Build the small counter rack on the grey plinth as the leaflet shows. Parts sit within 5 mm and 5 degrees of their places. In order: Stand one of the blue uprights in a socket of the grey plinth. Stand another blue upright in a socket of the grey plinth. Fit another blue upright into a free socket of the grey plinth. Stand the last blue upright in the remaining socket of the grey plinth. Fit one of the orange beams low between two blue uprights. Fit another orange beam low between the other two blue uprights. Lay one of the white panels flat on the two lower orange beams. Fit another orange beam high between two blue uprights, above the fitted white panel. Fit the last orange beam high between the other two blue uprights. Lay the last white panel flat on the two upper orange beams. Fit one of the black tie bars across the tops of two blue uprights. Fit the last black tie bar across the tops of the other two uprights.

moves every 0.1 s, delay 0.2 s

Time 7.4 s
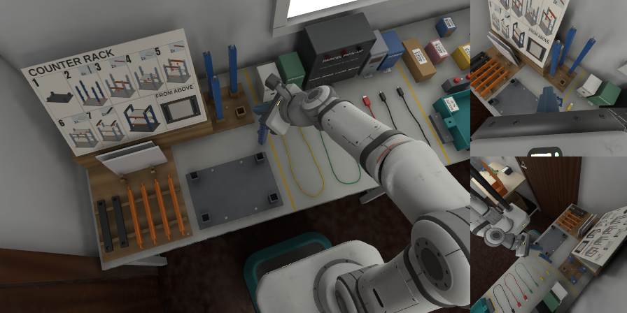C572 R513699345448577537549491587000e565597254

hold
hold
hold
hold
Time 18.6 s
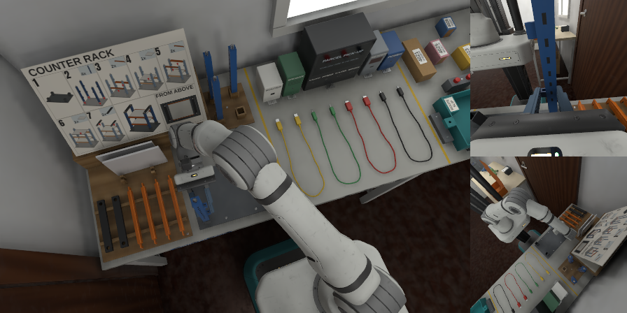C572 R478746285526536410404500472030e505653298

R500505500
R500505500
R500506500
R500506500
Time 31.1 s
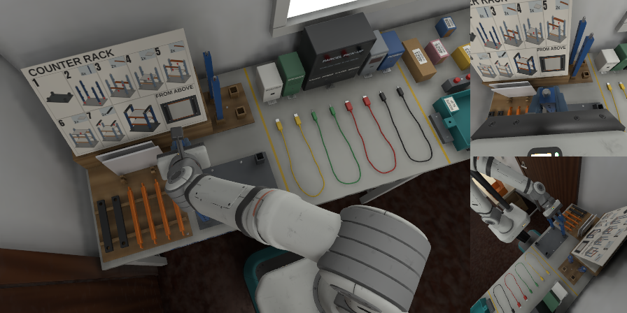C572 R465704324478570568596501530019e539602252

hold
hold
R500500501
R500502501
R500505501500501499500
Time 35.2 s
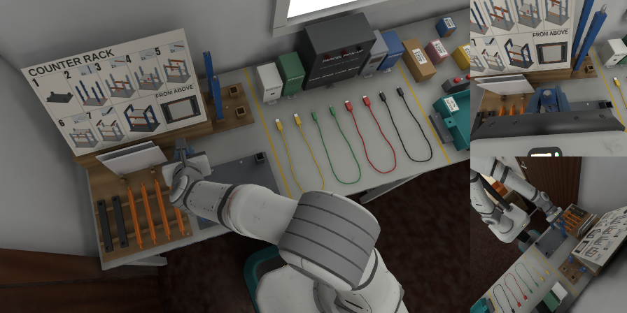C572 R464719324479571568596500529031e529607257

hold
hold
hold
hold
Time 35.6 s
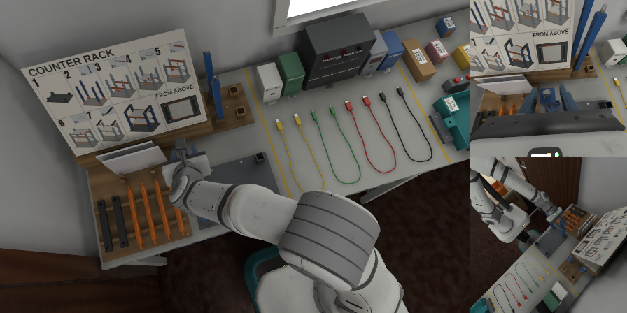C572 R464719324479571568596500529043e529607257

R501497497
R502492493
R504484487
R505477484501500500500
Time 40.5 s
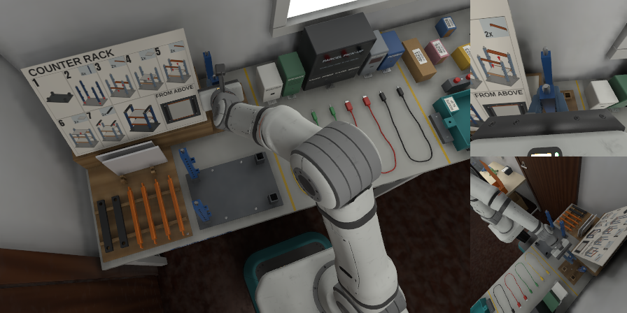C572 R483716378476559577596501529019e535615283

R501468498499498499500
R502472495499494498500
R504478492498491497500
R507485488497488497500
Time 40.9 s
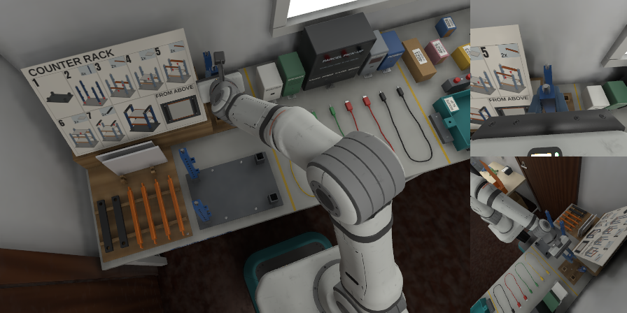C572 R483704377475561576595500532019e540610277

R508490486497485496500
R510494484497483495500
R511495484497482495500
R513495483497482496500
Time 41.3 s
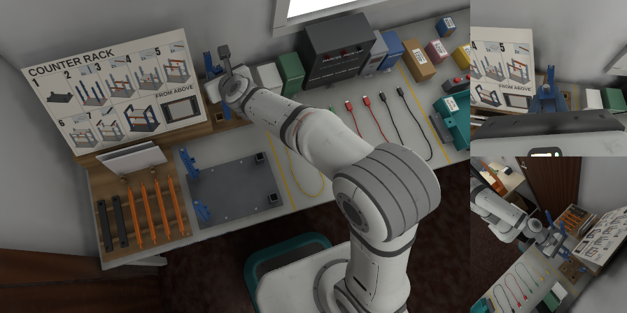C572 R486698372465565567587496549019e547605271

R513495483498482496500
R513496484498482497500
R513498484498482497500
R513499483498482497500
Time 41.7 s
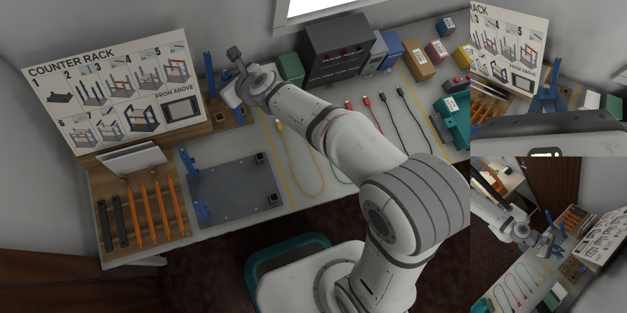C572 R492696365453570554570493571019e554602267

R513500482498482498500
R513501482498482499500
R514502483498482499500
R514501483498482500500
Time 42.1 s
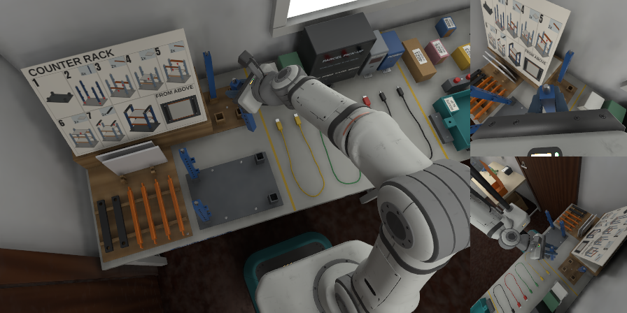C572 R497696358443573538549493587019e558601265

R513501482499481501500
R513501482499481502500
R513501483498482503500
R513501483498482504500
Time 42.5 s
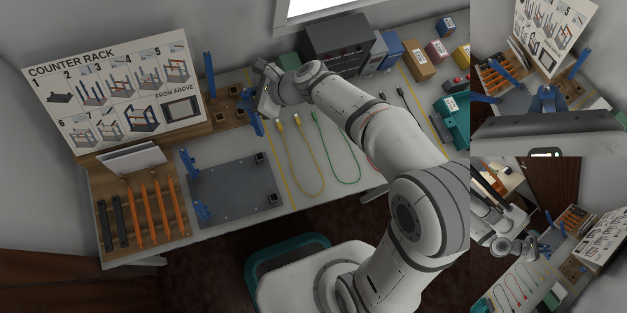C572 R503697350435573520523494597019e562601266

R512502482498482504500
R511502481498483505500
R510503481498483506500
R509505482498484507500
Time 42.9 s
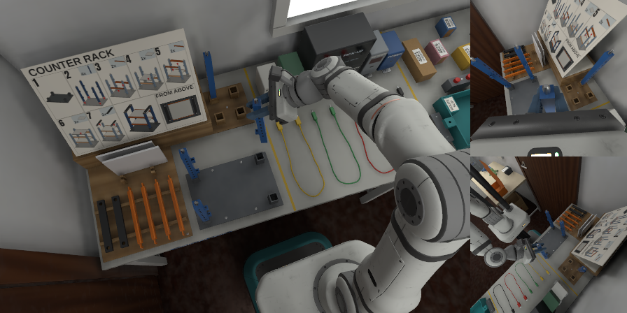C572 R508698343428570500497498600019e564602270

R508507484498486507500
R505510487498490505500
R504511491498493503500
R502511495499496502500
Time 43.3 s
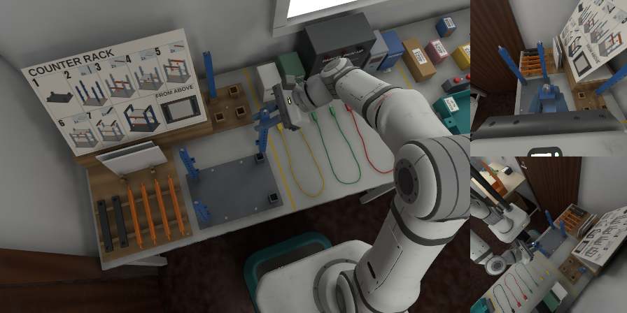C572 R512701336424562481475499597019e566604276

R501509499
hold
hold
hold
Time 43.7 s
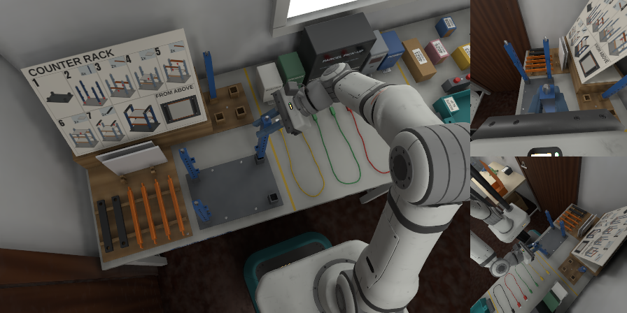C572 R513705334423560477471499596019e566606280

R500501500
R500503500
R500505499
R500506499
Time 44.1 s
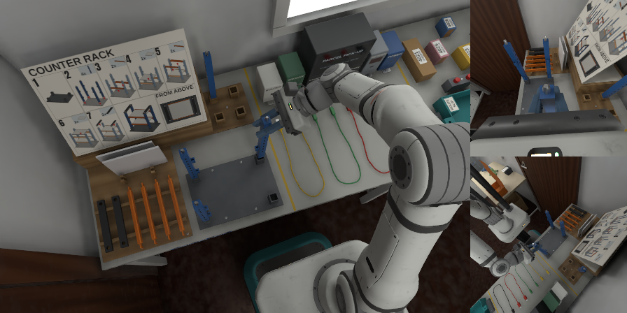C572 R513705334423560477471499596019e566606281

R500506500
R500505500
R500505500
R501505500
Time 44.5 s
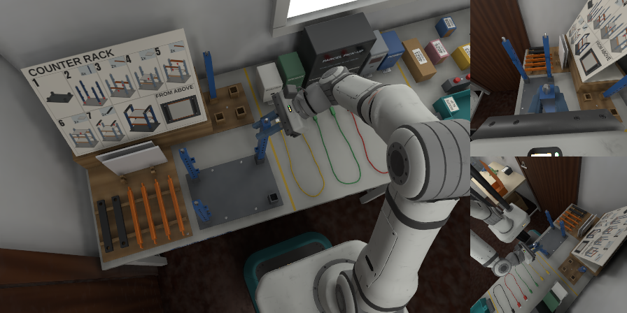C572 R513708334423560477471499596019e566607282

R501505500
R500505500
R500505500
R500505500
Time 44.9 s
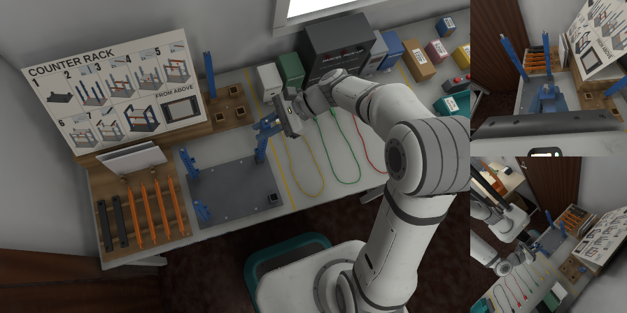C572 R513710334423560477471499596019e565608284

R501505500
R501506500
R500506499
R500505500
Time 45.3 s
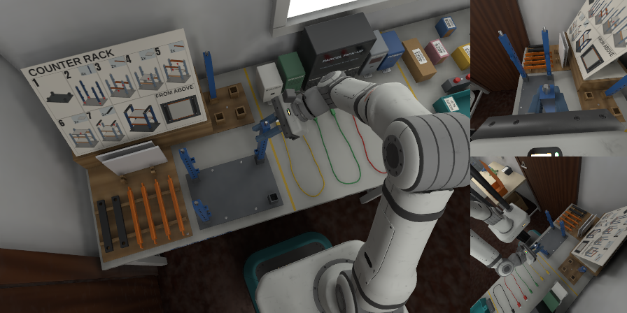C572 R513713334423560477471499596019e565609285

R500505500
R501505500
R501505500
R500505500
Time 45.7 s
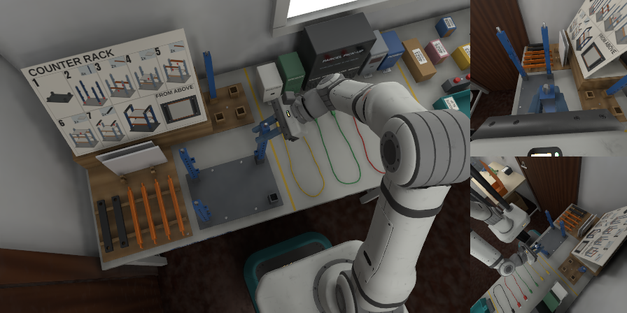C572 R513715334423560477471499596019e565610287

R500505500
R500505499
R501505499
hold
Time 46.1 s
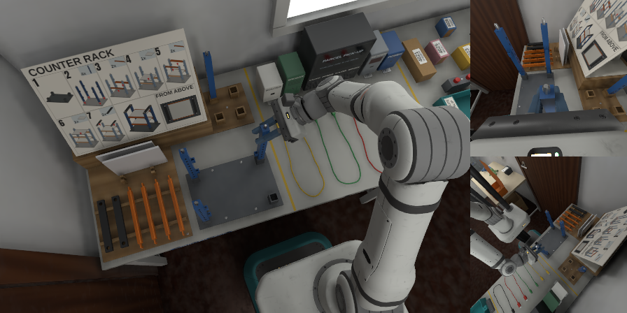C572 R513718334423560477471499596019e565611289

R500501500
R500501500500500499500
hold
R500500500500500500500
hold
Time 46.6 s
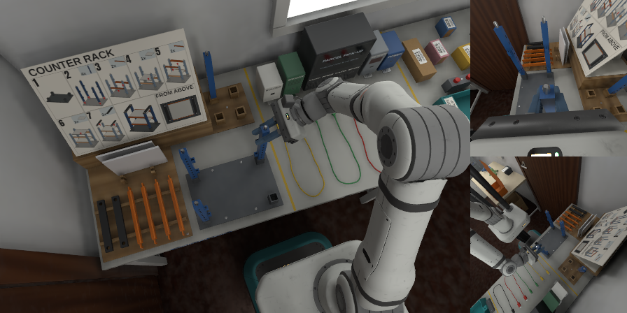C572 R513719334423560477471499596019e565612290

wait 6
R500500500500500500524
hold
hold
hold
hold
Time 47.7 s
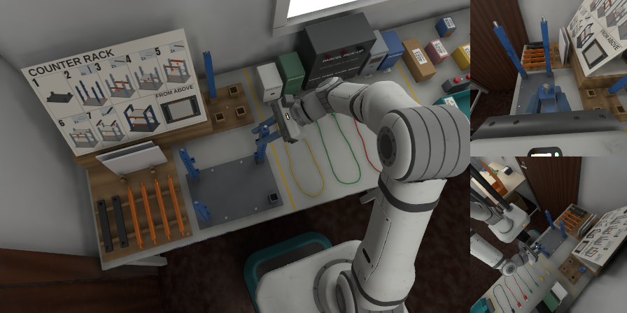C572 R513719334423560477471499596030e565612290

hold
hold
hold
hold
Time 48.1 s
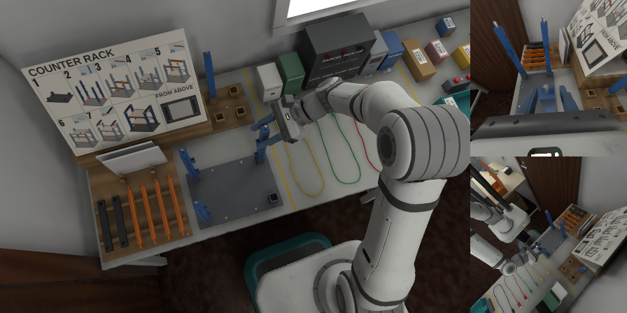C572 R513719334423560477471499596043e565612290

hold
R503498501
R508495502
R515489504
R520484506500501500500
